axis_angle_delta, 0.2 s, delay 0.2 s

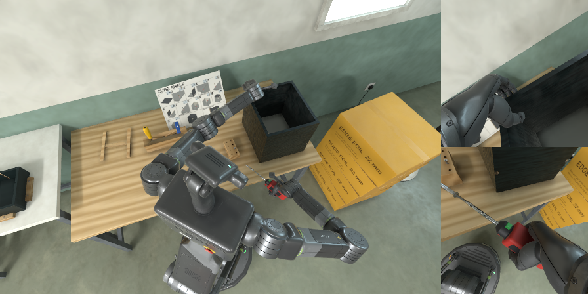R 328 -186 826, -37 31 -88, 91 -5 -41, 0, tips 16 38 120, 23 56 124, 4 44 120, -12 48 120, -25 67 108. L 751 125 1045, 28 -2 -96, -75 -63 -21, 47, tips 15 -16 124, 21 -78 126, 4 -78 125, -13 -79 121, -27 -80 109. Base. Camera -169 -157 2033, 45 25 -86, 46 -89 -2

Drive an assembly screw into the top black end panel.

right position: -1.1 -1.0 -0.6; rotation: 0.22 0.73 -0.65 17.8; thumb: 0.2 2.8 -1.3; index: -0.3 -1.8 -0.7; middle: 0.0 -0.1 0.0; ring: 0.0 -0.2 -0.1; little: 0.1 0.0 0.0
left position: -0.1 -0.1 -0.8; rotation: -0.82 -0.45 0.35 0.1; gripper: 4.7; thumb: 0.0 -0.1 0.0; index: 0.0 0.0 0.0; middle: 0.0 0.0 0.0; ring: 0.0 0.0 0.0; little: 0.0 0.0 0.0
